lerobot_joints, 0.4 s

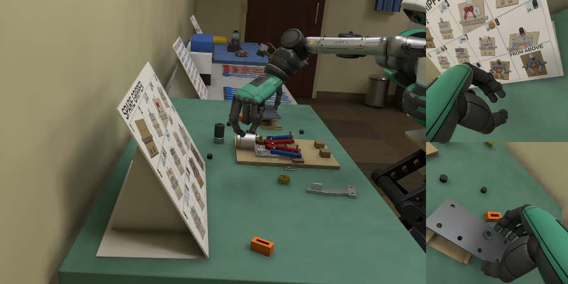R joints 101 68 -90 117 63 -62 48, 544 -223 54, 0 1 -100, 99 14 0, 52, tips 16 14 125, 21 81 125, 4 81 126, -13 80 121, -28 88 110. L joints 133 45 -122 86 77 -68 71, 656 294 134, 0 -1 -100, -87 -49 0, 18, tips 15 -30 124, 24 -62 125, 6 -63 125, -10 -40 66, -21 -39 60. Torso joints 181. Base. Camera 746 1239 446, -1 -94 -35, -100 -1 5
{"right_j1.pos": 101.5, "right_j2.pos": 68.4, "right_j3.pos": -90.2, "right_j4.pos": 117.3, "right_j5.pos": 63.3, "right_j6.pos": -62.1, "right_j7.pos": 47.8, "right_grip.pos": 54, "right_thumb_x.pos": 16.0, "right_thumb_y.pos": 14.2, "right_thumb_z.pos": 124.5, "right_index_x.pos": 20.8, "right_index_y.pos": 81.2, "right_index_z.pos": 125.5, "right_middle_x.pos": 4.1, "right_middle_y.pos": 81.1, "right_middle_z.pos": 125.6, "right_ring_x.pos": -12.7, "right_ring_y.pos": 80.4, "right_ring_z.pos": 121.4, "right_little_x.pos": -27.6, "right_little_y.pos": 88.1, "right_little_z.pos": 109.6, "left_j1.pos": 133.0, "left_j2.pos": 45.5, "left_j3.pos": -121.8, "left_j4.pos": 85.6, "left_j5.pos": 77.2, "left_j6.pos": -68.3, "left_j7.pos": 71.2, "left_grip.pos": 18, "left_thumb_x.pos": 14.6, "left_thumb_y.pos": -30.3, "left_thumb_z.pos": 123.8, "left_index_x.pos": 24.2, "left_index_y.pos": -62.4, "left_index_z.pos": 125.2, "left_middle_x.pos": 5.8, "left_middle_y.pos": -63.2, "left_middle_z.pos": 124.8, "left_ring_x.pos": -9.9, "left_ring_y.pos": -39.9, "left_ring_z.pos": 65.9, "left_little_x.pos": -21.5, "left_little_y.pos": -38.8, "left_little_z.pos": 59.9, "t1.pos": 180.7, "forward.pos": 0.0, "left.pos": 0.0, "turn_left.pos": 0.0}

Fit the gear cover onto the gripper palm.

{"right_j1.pos": 105.4, "right_j2.pos": 57.9, "right_j3.pos": -91.2, "right_j4.pos": 115.4, "right_j5.pos": 62.6, "right_j6.pos": -67.7, "right_j7.pos": 56.4, "right_grip.pos": 39, "right_thumb_x.pos": 15.0, "right_thumb_y.pos": 49.2, "right_thumb_z.pos": 115.5, "right_index_x.pos": 20.6, "right_index_y.pos": 62.0, "right_index_z.pos": 122.4, "right_middle_x.pos": 4.4, "right_middle_y.pos": 69.6, "right_middle_z.pos": 123.4, "right_ring_x.pos": -12.5, "right_ring_y.pos": 75.0, "right_ring_z.pos": 120.8, "right_little_x.pos": -27.7, "right_little_y.pos": 89.1, "right_little_z.pos": 109.6, "left_j1.pos": 133.0, "left_j2.pos": 45.5, "left_j3.pos": -121.7, "left_j4.pos": 85.6, "left_j5.pos": 77.3, "left_j6.pos": -68.3, "left_j7.pos": 71.1, "left_grip.pos": 18, "left_thumb_x.pos": 14.6, "left_thumb_y.pos": -30.2, "left_thumb_z.pos": 123.9, "left_index_x.pos": 24.2, "left_index_y.pos": -61.6, "left_index_z.pos": 125.2, "left_middle_x.pos": 5.8, "left_middle_y.pos": -63.2, "left_middle_z.pos": 124.7, "left_ring_x.pos": -10.0, "left_ring_y.pos": -39.9, "left_ring_z.pos": 65.8, "left_little_x.pos": -21.2, "left_little_y.pos": -38.7, "left_little_z.pos": 59.9, "t1.pos": 180.0, "forward.pos": -0.2, "left.pos": -0.1, "turn_left.pos": 0.0}
